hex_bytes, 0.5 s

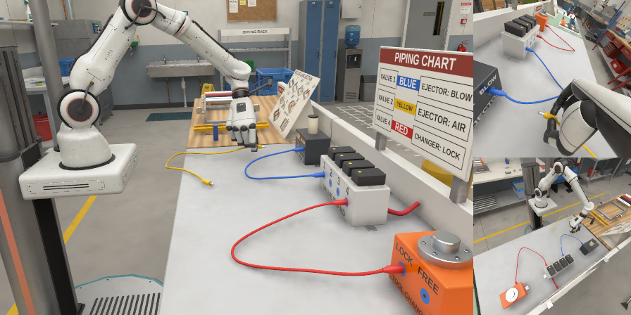R 58 410 1227, 21 97 12, -12 14 -98, 0, tips 24 52 153, 26 80 156, 10 64 89, -15 61 80, -31 59 72. Base. Camera 460, -1 34 94, 100 3 0

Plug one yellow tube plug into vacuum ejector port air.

9CE5C493F83C7E476FFF581280A8017FE80080E800800800800800800800800800800800800
